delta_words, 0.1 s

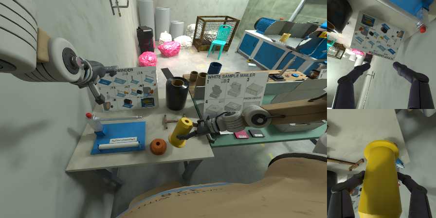R 94 495 292, -77 62 17, -46 -34 -82, 65, tips 0 -42 146, 0 40 146. L -223 218 352, -18 61 77, -88 25 -40, 53, tips 0 35 146, 0 -34 146. Base. Head -21 47. Camera 623, 0 74 68, 100 0 0

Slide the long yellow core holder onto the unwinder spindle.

R left 5 up 7 away 5 tipnear 5 cw 7 tipleft 4 close 15t500530493i500458486 L right 0 open 1t500501500i500500500 B500500500 E500500
